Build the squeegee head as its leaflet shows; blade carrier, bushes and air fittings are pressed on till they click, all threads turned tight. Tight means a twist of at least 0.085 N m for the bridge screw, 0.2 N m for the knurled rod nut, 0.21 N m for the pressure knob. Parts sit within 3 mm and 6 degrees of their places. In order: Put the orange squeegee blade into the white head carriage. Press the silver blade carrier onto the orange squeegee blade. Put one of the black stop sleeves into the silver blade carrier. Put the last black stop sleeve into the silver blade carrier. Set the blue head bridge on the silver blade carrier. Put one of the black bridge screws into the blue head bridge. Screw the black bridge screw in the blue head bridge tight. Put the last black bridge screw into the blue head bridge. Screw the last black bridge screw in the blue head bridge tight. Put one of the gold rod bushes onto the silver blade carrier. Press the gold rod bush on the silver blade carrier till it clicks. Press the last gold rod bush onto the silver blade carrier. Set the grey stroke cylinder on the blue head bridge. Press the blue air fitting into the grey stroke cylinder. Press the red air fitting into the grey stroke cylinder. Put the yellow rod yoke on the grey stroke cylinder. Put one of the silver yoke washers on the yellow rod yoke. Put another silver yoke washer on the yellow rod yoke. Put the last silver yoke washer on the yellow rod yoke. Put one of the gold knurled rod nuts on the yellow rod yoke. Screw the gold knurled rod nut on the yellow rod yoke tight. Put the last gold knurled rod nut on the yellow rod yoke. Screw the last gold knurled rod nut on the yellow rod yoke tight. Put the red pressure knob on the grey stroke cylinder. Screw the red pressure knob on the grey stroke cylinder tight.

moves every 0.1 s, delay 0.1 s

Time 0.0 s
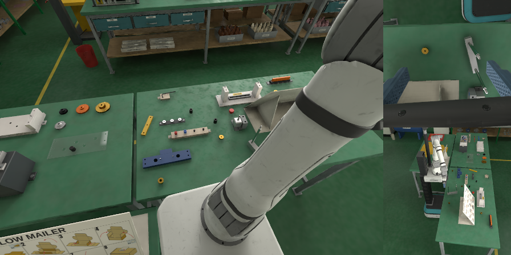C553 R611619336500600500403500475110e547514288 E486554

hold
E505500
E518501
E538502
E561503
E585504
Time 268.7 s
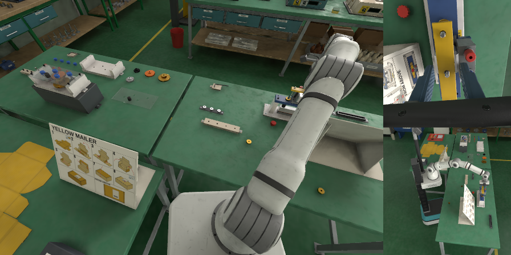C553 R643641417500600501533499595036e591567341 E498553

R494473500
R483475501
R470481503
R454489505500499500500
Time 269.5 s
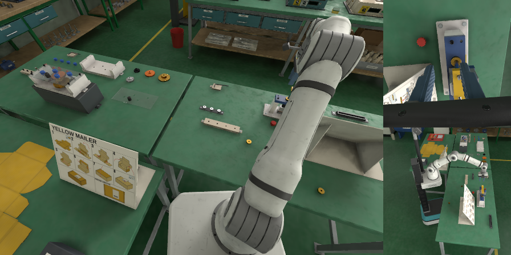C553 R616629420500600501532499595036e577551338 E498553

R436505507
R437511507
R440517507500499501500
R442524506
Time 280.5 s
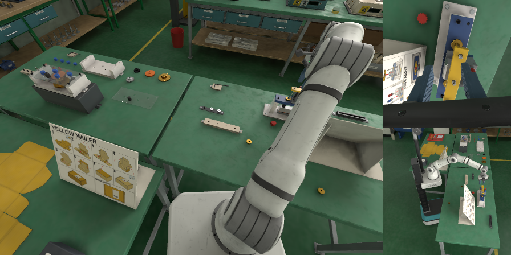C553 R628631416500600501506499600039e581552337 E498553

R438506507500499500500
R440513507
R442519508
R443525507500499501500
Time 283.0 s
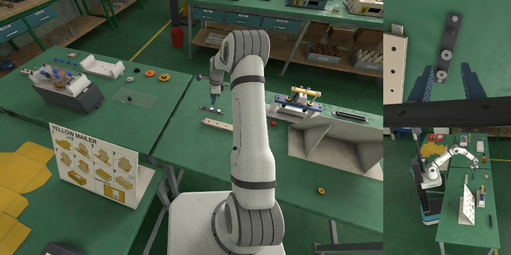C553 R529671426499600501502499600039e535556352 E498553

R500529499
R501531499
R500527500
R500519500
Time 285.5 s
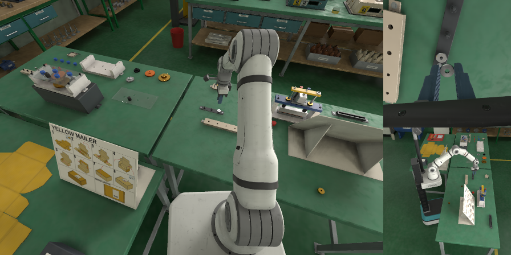C553 R541668425499600500500500600020e540555351 E498553

R552464495500497500500
R552464495500497500500
R552464495500497500500
R552464495499497499500
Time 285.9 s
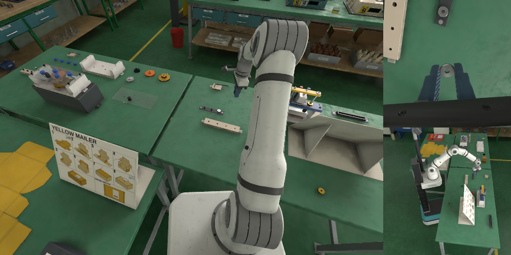C553 R562654423499600501495499600020e550548345 E498553

R552464495499497499500
R552465495500497500500
R552465495500497500500
R553468495
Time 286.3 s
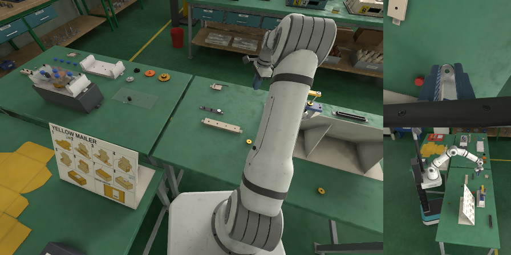C553 R583639422499600501491499600020e559544340 E498553

R555473495500497499500
R557481494500497500500
R559489494500497500500
R561495495500497500500
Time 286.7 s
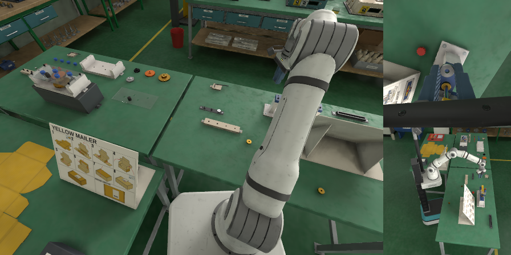C553 R605629420499600500487499599020e568545337 E498553

R562498495500497499500
R561500494500497499500
R559503494
R550507495500498500500
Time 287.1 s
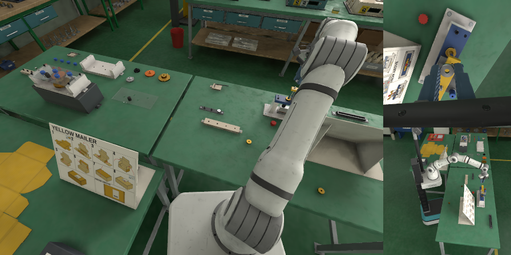C553 R630629418499600500483500599020e581554339 E498553

R537513497
R523516498
R511516499500499499500
R504513500
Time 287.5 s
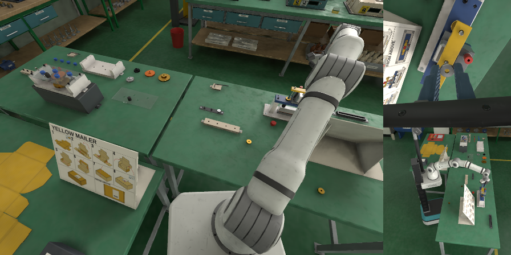C553 R644634417499600500482500598020e591566341 E498553

R500508500
hold
hold
hold
hold
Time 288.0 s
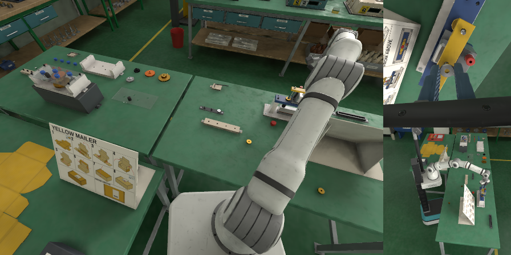C553 R644637417500600500481500598020e591567341 E498553

R500502499
R500504498501501500500
R500506498
R500507499
R499508499
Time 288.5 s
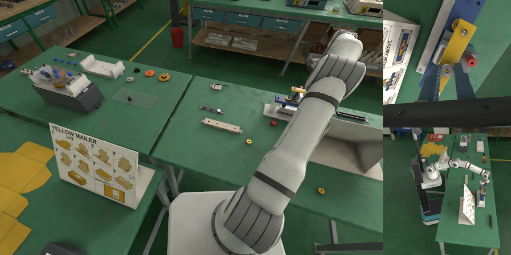C553 R644638417500600501482499598020e591566341 E498553

R500508499
hold
hold
R500500500
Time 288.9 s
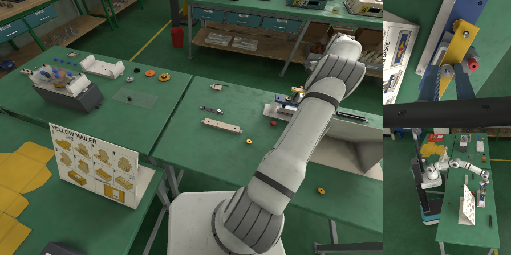C553 R644641417500600501482499598020e591566341 E498553

hold
hold
R500500500500500500518
hold
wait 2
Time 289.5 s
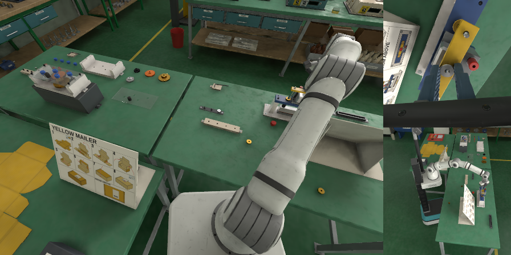C553 R644641417500600501482499598024e591567341 E498553

hold
hold
R500499500
R500498500
R500494500
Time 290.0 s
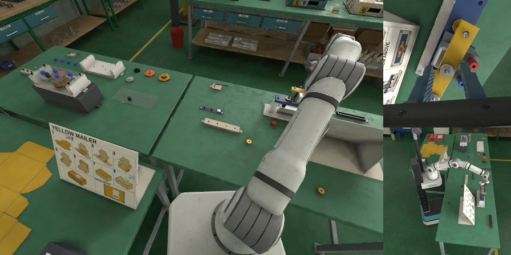C553 R644641417500600501482499598038e591567341 E498553

R500488500
R496483500
R490482500
R479488501
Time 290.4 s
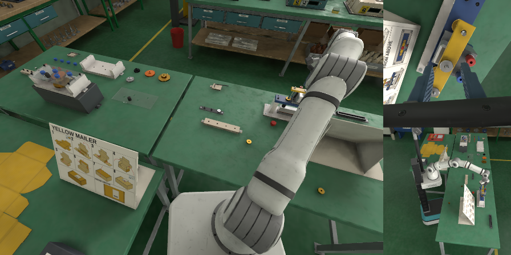C553 R643636417500600501482499598038e591565340 E498553

R467498502500499500500
R455509503
R447517504500499500500
R442521504
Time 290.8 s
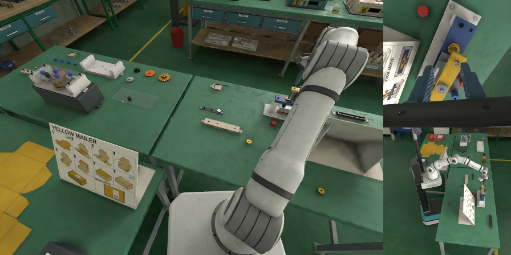C553 R629636418500600501481499598038e584557339 E498553

R441522504500499500500
R441521504
R441522504500499501500
R441522505500499501500
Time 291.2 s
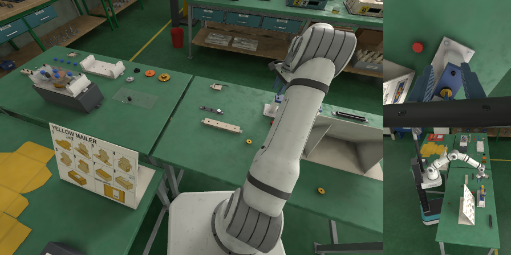C553 R605645419500600501480499598038e572550340 E498553

R441523504
R441522504500499500500
R441522504
R441522505500499501500
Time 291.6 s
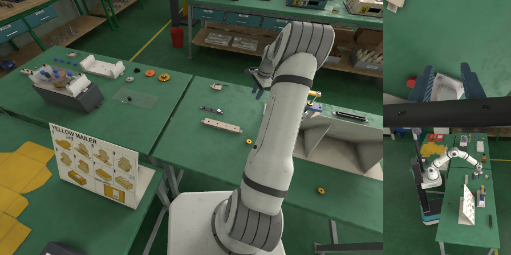C553 R581655420500600501479499598038e562548342 E498553

R441522505500499501500
R442522504
R442521504500499500500
R448520504
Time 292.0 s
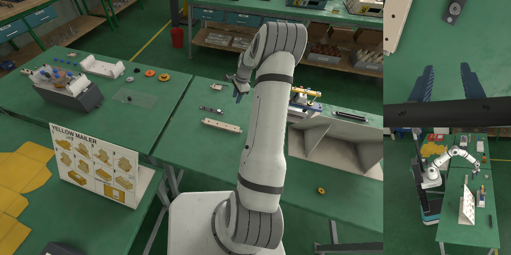C553 R558664421500600501478499598038e551549346 E498553

R456517503500499500500
R468512502500499501500
R481507501
R492503501
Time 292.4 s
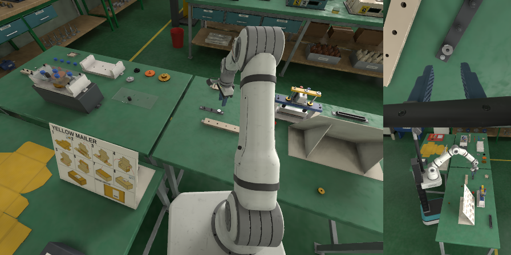C553 R541670423500600500476499597038e541553349 E498553

hold
R499499500
hold
hold
R500504499
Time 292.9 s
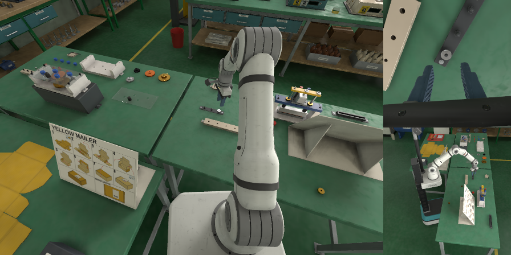C553 R540670423499600501476499597038e540553350 E498553

R500510499
R500521499500499500500
R500529500
R500531500
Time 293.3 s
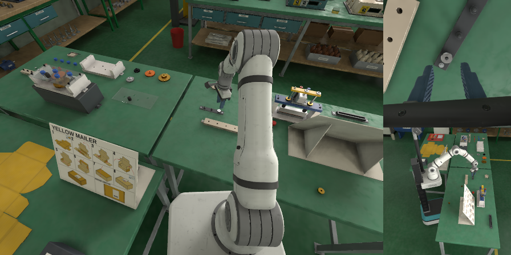C553 R540676422499600501476499597038e540555351 E498553

R500527500
R500519500
R500512500
hold
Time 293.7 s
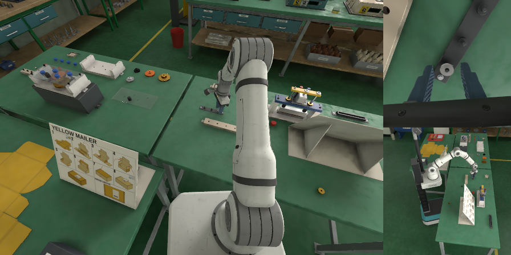C553 R540686422499600501476499597038e540562355 E498553

R500501499
hold
hold
hold
R500500500500500499462
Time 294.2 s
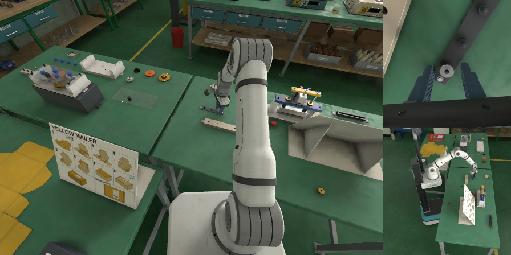C553 R540687422499600501476499597038e541562356 E498553

hold
hold
hold
hold
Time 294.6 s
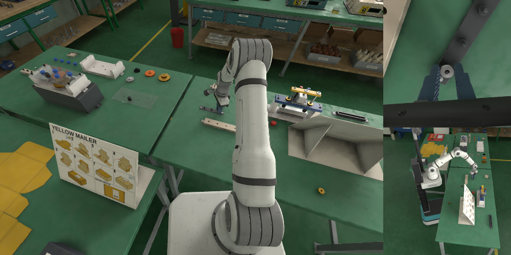C553 R540687422500600501476499597020e540562356 E498553

hold
R500499500
R501498500
R501494500
R500489500
R502483500
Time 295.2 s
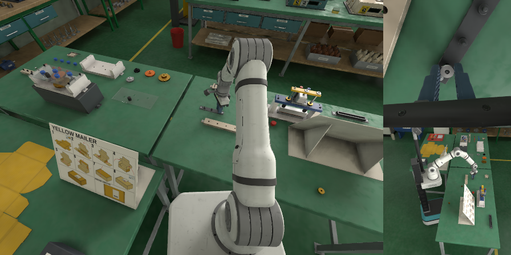C553 R540686422500600501476500597020e540562355 E498553

R506477499
R515473499
R527471499
R539470499
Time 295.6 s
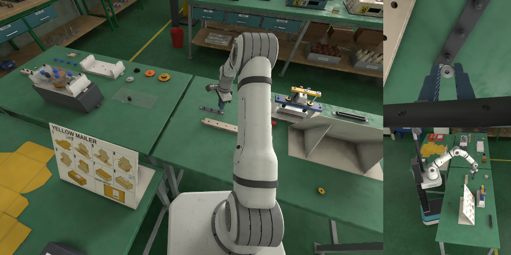C553 R543677422500600501476499597020e542557352 E498553

R548470498499501500500
R553471498
R555471499500501500500
R555471498500501500500
